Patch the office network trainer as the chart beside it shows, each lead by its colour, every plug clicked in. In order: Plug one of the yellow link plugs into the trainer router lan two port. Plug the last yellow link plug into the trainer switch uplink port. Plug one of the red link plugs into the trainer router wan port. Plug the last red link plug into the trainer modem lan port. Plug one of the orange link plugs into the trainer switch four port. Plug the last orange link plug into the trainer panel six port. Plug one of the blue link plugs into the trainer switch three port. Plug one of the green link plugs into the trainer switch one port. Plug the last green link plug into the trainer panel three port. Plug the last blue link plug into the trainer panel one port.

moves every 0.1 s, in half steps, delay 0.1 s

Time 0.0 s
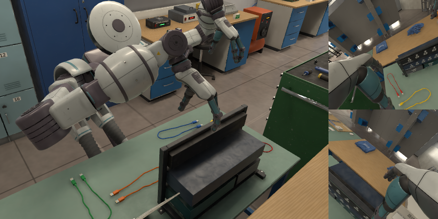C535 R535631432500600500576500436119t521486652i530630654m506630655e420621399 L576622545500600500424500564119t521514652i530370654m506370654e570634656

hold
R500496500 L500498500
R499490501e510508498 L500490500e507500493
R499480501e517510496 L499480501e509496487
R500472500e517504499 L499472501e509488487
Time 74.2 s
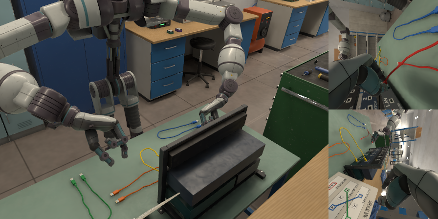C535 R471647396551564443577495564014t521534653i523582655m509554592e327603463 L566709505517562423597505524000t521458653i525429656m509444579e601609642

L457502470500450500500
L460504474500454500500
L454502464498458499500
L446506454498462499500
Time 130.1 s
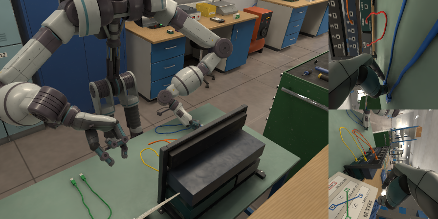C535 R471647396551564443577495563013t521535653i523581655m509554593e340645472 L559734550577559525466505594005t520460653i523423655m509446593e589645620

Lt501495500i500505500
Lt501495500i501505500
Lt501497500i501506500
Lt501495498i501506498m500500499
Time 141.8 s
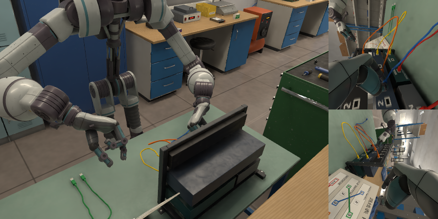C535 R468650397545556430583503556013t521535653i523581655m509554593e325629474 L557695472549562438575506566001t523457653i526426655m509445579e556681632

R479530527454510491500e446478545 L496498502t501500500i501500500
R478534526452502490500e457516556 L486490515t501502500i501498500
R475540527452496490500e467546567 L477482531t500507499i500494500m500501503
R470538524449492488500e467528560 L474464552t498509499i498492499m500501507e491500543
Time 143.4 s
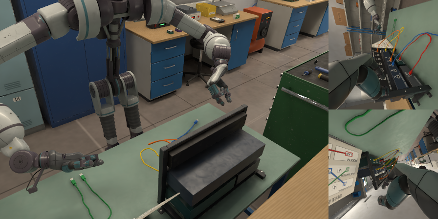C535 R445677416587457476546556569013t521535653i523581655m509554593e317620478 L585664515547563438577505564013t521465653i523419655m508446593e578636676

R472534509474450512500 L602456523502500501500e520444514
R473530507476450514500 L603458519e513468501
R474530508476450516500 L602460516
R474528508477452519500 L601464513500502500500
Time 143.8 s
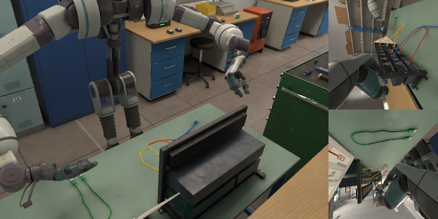C535 R438684420592464516516571568013t521535653i523581655m509554593e325627473 L606654520547564439577505564013t521465653i523419655m508446593e582628677

R478526510478452522500 L592466513
R478526510481452524500 L573472511
R479526511480452525500 L551480507
R479524511481452528500 L527490502503498499500
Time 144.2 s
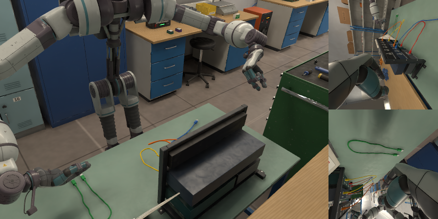C535 R432691424585483550482580557013t521535653i523581655m509554593e333629467 L623648522545564438578506563013t521465653i523419655m508446593e584628674

R481524512480454530500 L509494501
R481524512481456533500
R482524515481456533500
R484524516481458535500
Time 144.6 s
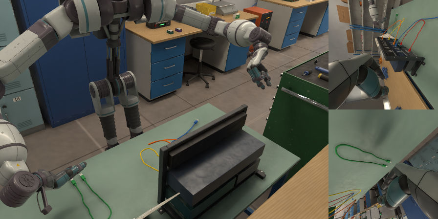C535 R427697428565508575449578536013t521535653i523581655m509554593e340629462 L626647522546564439577505563013t521465653i523419655m508446593e584628673

R485526517480458537500e532488473
R485526517479460539500e533476468
R485528517479462539500e534472467
R487528518479464539500e537474469
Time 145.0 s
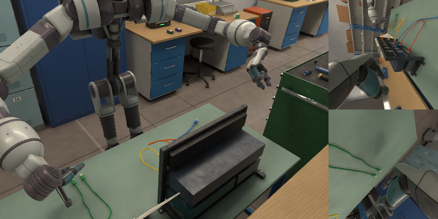C535 R421704433536532588424564508013t521535653i523581655m509554593e346625456 L626647522546564439577505564013t521465653i523419655m508446593e584628673

R486532520478464541500e542478469
R489530519477466542500e546480469
R491534520479466543500e553486469
R492536518477468542500e564482466
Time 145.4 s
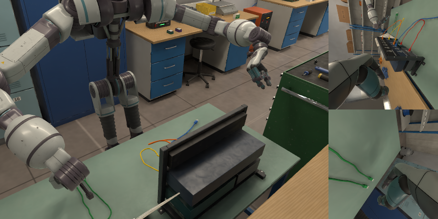C535 R416712437502550586410538480013t521535653i523581655m509554593e355622450 L626647522546564439577505564013t521465653i523419655m508446593e584628673

R493538519477470542500e576476461
R495540516476472544500e592476462
R496546514477474542500e603486463
R501544505482482527500e585490474
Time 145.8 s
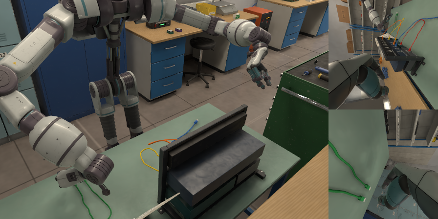C535 R412721441468558575409504458013t521535653i523581655m509554593e373618443 L626647522546564439577505564013t521465653i523419655m508446593e584628674

R502544501e558496485
R501526498e529498494
hold
hold
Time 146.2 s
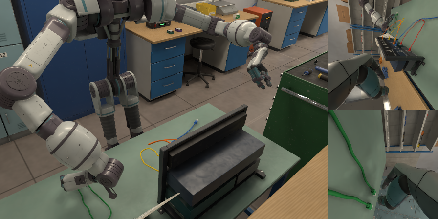C535 R412727441459559570412495453013t521535653i523581655m509554593e380617441 L626647522546564439577505564013t521465653i523419655m508446593e584628673

R500502500
hold
hold
hold
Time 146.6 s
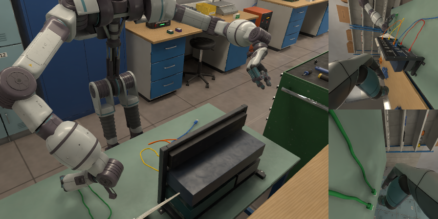C535 R412728441459559570412495453013t521535653i523581655m509554593e380617441 L626647522546564439577505564013t521465653i523419655m508446593e584628673

L502500501
hold
hold
hold
R503512499502500501500e516498496
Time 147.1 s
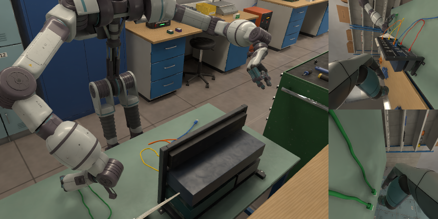C535 R412728441459559570412495453013t521535653i523581655m509554593e380617441 L626647522546564439577505563013t521465653i523419655m508446593e584628673

R503524499e532498493
R501530498e530504497
R502526497
R500522500
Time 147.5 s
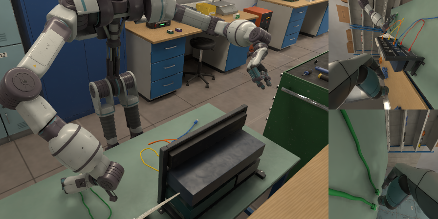C535 R413732441459558570412495453013t521535653i523581655m509554593e386618440 L626647522546564439577505564013t521465653i523419655m508446593e584628673

R499516502
hold
R501502498
hold
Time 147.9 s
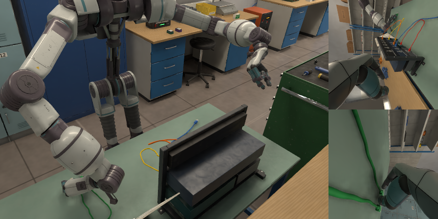C535 R412735441459558570412495453013t520535653i523581655m509554593e386619441 L626647522546564439577505564013t521465653i523419655m508446593e584628673

hold
Rt502501501i500498500
Rt502504500i501495500
Rt502505500i501494500
Rt502506500i501494500
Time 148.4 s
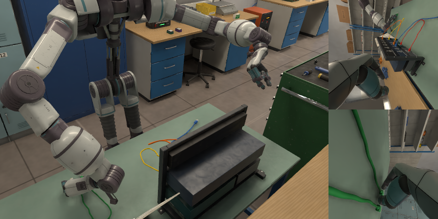C535 R413735440459558570412495453009t520537653i523579655m509554593e386619441 L626647522546564439577505564013t521465653i523419655m508446593e584628673

Rt501505500i500493500
Rt501504500i501493499
Rt501505500i501492499
Rt501502500i501491499
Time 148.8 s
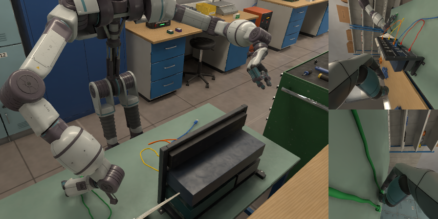C535 R412735440459558570412495453003t521541653i524574656m509554593e386619441 L626647522546564439577505564013t521465653i523419655m508446593e584628673

Rt501503499i501493498
Rt502509497i502489496m500500497
Rt502515495i503484494m500499496
Rt502515495i503483494
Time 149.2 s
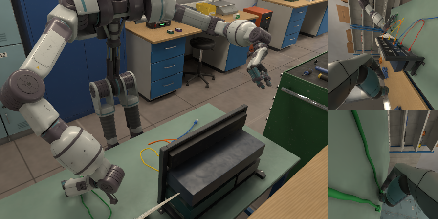C535 R412735440459558570412494453000t521543653i524573656m509554590e386619441 L626647522546564439577505564013t521465653i523419655m508446593e584628673

Ri503482494m500500496
Rm500500496
Rm500500496
Rm500500496
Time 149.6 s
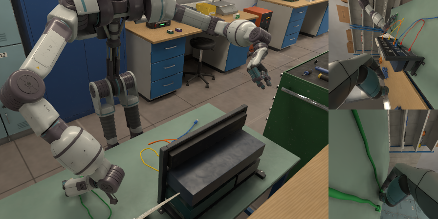C535 R412735440459558570412494453000t521544652i524573656m509553586e386619441 L626647522546564439577505564013t521465653i523419655m508446593e584628673

hold
R502500501m500500496
R504484500
R510464499500506500500m500501497
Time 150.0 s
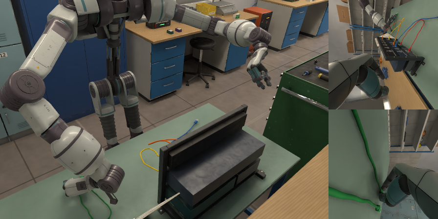C535 R413734441459558570412495453000t521543653i524572655m509554581e386619440 L626647522546564439577505564013t521465653i523419655m508446593e584628673

R521454496500526500500t501509498i502488496m500501498
R531458495499550502500t501511497i502486495m500501498e500476493 L500500500
R540466491499562502500t502513497i503485495m500501499e504480493
R550470490500564500500t502515495i503484494m500501499e499492497
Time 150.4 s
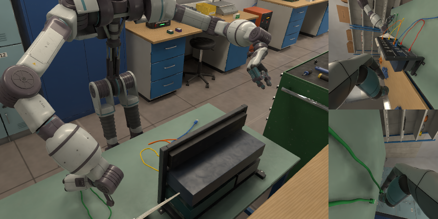C535 R420725440481559578402494480000t521543653i524572655m509555579e385614439 L626647522546564439577505564013t521465653i523419655m508446593e584628673

R550474495502564501500
R550476502500564500500
R547480514500564500500
R544480524502564501500
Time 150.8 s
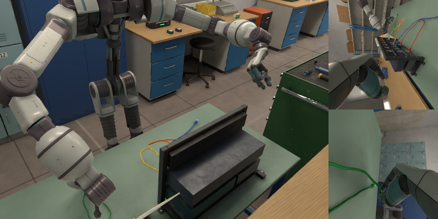C535 R432720441516560578403494525000t521543653i525572655m509556579e380614440 L626647522546564439577505563013t521465653i523419655m508446593e584628673

R542480534502564501500
R541482541500566500500e426486514
R537484547500566500500e415486522
R533484550502566501500e406490530
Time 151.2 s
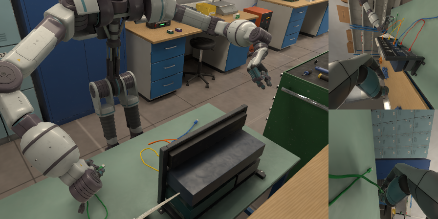C535 R442716448548561563424493565000t521543653i525572655m509556579e366612443 L626647522546564439577505563013t521465653i523419655m508446593e584628673

R530484555503564499500
R531486558501564498500
R530486560501566498500
R529484561501566498500
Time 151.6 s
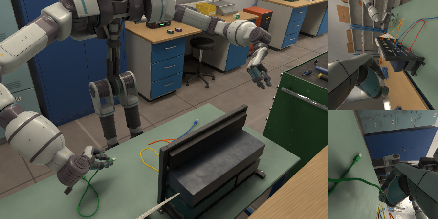C535 R450713458571561535461492592000t521543653i525572655m509556579e347609451 L626647522546564439577505563013t521465653i523419655m508446593e584628673

R528486566503564499500
R531486565501564498500
R532488563501564498500
R533488562501564498500
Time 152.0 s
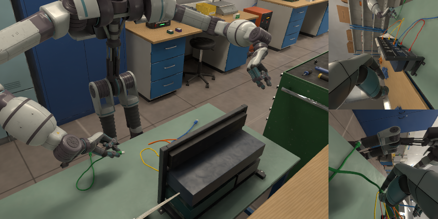C535 R458711470579561501505492600000t521543653i525572655m509556579e332605460 L626647522546564439577505563013t521465653i523419655m508446593e584628673

R530490555501556498500
R526492546501546498500
R526494539501540498500
R519496527500530500500
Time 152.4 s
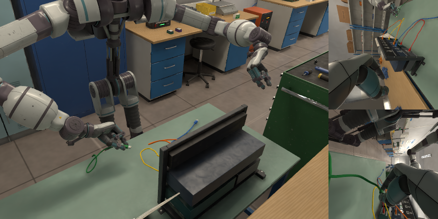C535 R464709478575561474539491591000t521543653i525572655m509556579e326606464 L626647522546564439577505563013t521465653i523419655m508446593e584628673

R510498518500518500500
R506498510500512500500t503512497i502486496
R506498510501510498500t502508498i501490497
R508498510501510498500t502506499i501492498
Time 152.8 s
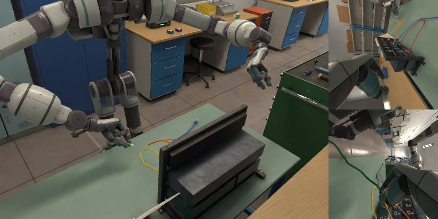C535 R466708481571561466549491586001t522543653i525572656m509556579e324609467 L626647522546564439577505563013t521465653i523419655m508446593e584628673

R507500511500510500500
R508498510500510500500
R508498510498510499500t501507498
R508498510500510500500
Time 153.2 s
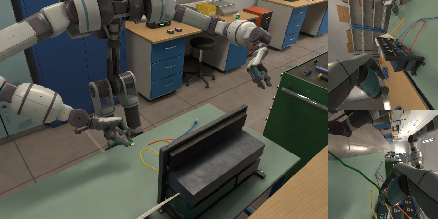C535 R467708483569561461555491583002t522542653i525572656m509556579e322614470 L626647522546564439577505563013t521465653i523419655m508446593e584628673

R507498511500510500500t501508498i501491497
R509498508500510500500t501507498i501492497
R508500510500510500500i501491497
R510498511500512500500t500507498i501492497
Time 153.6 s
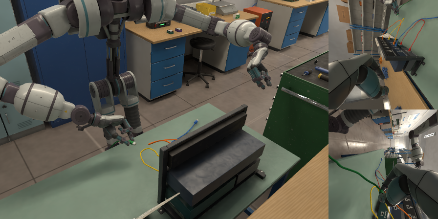C535 R469708485566561456561490579002t522542653i524572655m509556579e320620475 L626647522546564439577505563013t521465653i523419655m508446593e584628673

R514498515500514500500t500509498i501490497
R515496518500518500500t500507498i501492498e478574568
R517496519498518499500t501508498e482578573
R515498518500520500500t501509498i502490497e486574571
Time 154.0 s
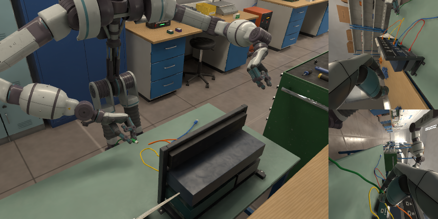C535 R471708488560562449570490571002t521542653i524572656m509556578e316634487 L626647522546564439577505563013t521465653i523419655m508446593e584628673

R518496517500520500500t501508498i502491497e496572565
R523496523500518500500e504574563
R550492546i501491497
R578486569498504499500t501509497i501490497
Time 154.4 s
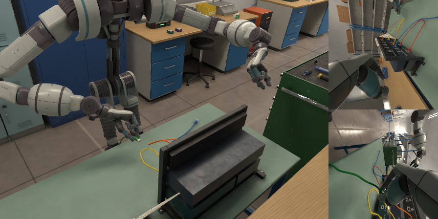C535 R477707493554562443577490563002t521542653i525572655m509556578e318649499 L626647522546564439577505563013t521465653i523419655m508446593e584628673

R593486578t501508498i501491498
R597486576t501509497i501490497
R599486572t501511497i502488496
R598488570t501512496i502486495
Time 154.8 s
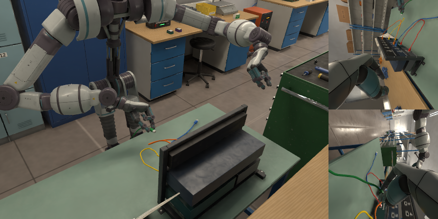C535 R497704509554561442578491562001t521542653i524572655m509556578e336673508 L626647522546564439577505564013t521465653i523419655m508446593e584628673

R602488563t502514496i503485495
R607486554t502516495i503484494
R615482538
R616482520
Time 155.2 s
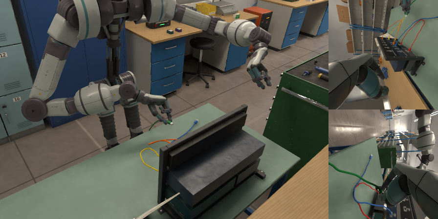C535 R520701520554561442578491562000t521543653i525571655m509556578e362691515 L626647522546564439577505564013t521465653i523419655m508446593e584628673

R617480495
R615480475
R610478456e615506466
R604480443
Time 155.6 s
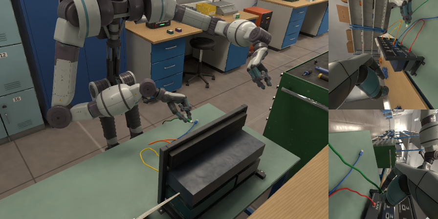C535 R544697516554561442578491562000t521543653i525571655m509556578e389696512 L626647522546564439577505564013t521465653i523419655m508446593e584628673

R600482434
R596488429
R588496426
R578504428
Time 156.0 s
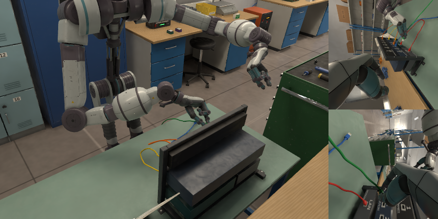C535 R564694502554561442578491562000t521543653i525571655m509556578e408692501 L626647522546564439577505564013t521465653i523419655m508446593e584628673

R555508442
R533510459
R512506479
R502502492t502513496i501487495
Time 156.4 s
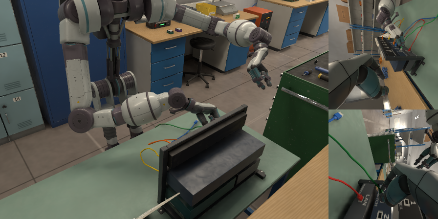C535 R573696493554561443577490563000t521543653i525571655m509556578e415689496 L626647522546564439577505564013t521465653i523419655m508446593e584628673

Rt502508498i501491497
Rt501506499i500493498
hold
Rt501507498i501492498
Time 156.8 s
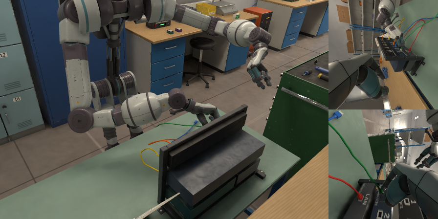C535 R573696493554561443577490563002t522542653i524572655m509556578e415689496 L626647522546564439577505564013t521465653i523419655m508446593e584628673

hold
hold
hold
hold
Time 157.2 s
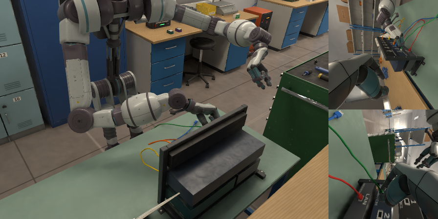C535 R572696493554561443577490563002t522543653i524572656m509556578e415689496 L626647522546564439577505564013t521465653i523419655m508446593e584628673

hold
hold
hold
hold
R502500497502502501500
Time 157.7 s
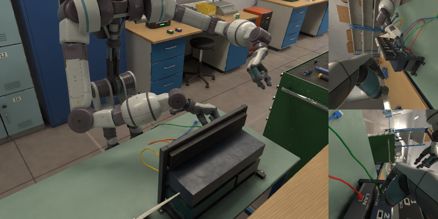C535 R573696493554561443577490563001t522543653i524572656m509556578e415689496 L626647522546564439577505564013t521465653i523419655m508446593e584628673

R504500493502504501500
R505500491502504501500
R504502493502504501500
R504500493
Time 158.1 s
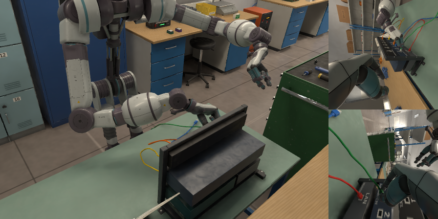C535 R573696491553562442579490561002t522543653i524572656m509556578e416689497 L626647522546564439577505564013t521465653i523419655m508446593e584628673

R506500494
R507500492
R504500493
R502500497
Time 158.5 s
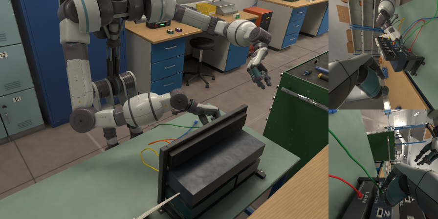C535 R574696490552563442579490560001t522543653i524572656m509556578e417689496 L626647522546564439577505564013t521465653i523419655m508446593e584628673

Ri501491497
Rt501509498i502489497
Rt501511497i502488496
Rt501515496i503484495m500500501
